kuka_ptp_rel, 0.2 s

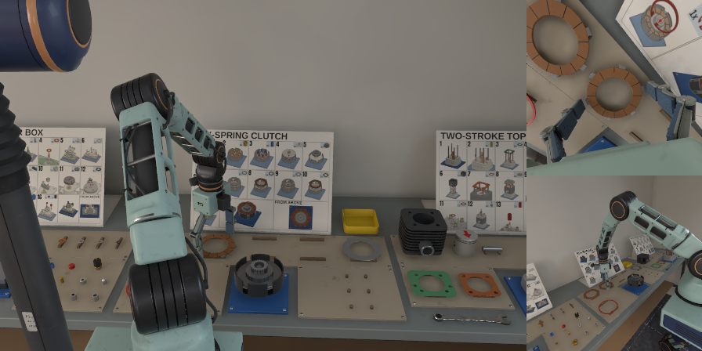R joints -21 50 -26 92 29 45 -78, 573 28 16, 0 0 -100, 87 -49 0, 128. Torso joints 364. Base. Camera -544 -196 824, 88 7 -47, 7 -100 -2

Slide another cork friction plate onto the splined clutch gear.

PTP_REL {A1 0.10, A2 0.28, A3 0.16, A4 -0.09, A5 0.07, A6 -0.21, A7 -0.02}
